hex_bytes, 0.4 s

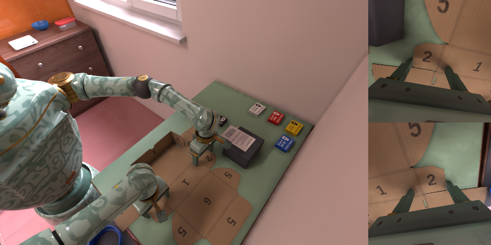R -133 672 216, 3 100 4, -68 5 -73, 81. L 38 671 404, -4 100 -4, -68 -5 -73, 82. Base. Camera 686, -4 75 66, 100 6 0

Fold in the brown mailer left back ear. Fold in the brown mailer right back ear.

8077C074480080080047F80283F74E800800800451800800800
